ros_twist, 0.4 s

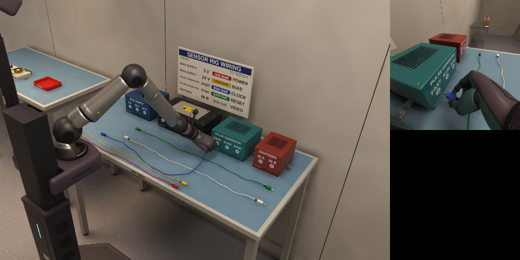R 631 -340 56, 59 4 -80, 7 -100 0, 2, tips 16 34 124, 16 58 125, 7 45 63, -10 43 56, -22 41 51. Base. Camera -628 -1135 1077, 69 49 -53, 60 -80 3

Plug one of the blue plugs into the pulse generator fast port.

twist: {linear: {x: 0.028, y: -0.001, z: 0.003}, angular: {x: 0.00, y: 0.00, z: -0.02}}
gripper: {position: 0.000}
thumb: {thumb_x: 0.000, thumb_y: 0.000, thumb_z: 0.000}
index: {index_x: 0.000, index_y: 0.000, index_z: 0.000}
middle: {middle_x: 0.000, middle_y: 0.000, middle_z: 0.000}
ring: {ring_x: 0.000, ring_y: 0.000, ring_z: 0.000}
little: {little_x: 0.000, little_y: 0.000, little_z: 0.000}
cmd_vel: {linear: {x: 0.000, y: 0.000}, angular: {z: 0.000}}
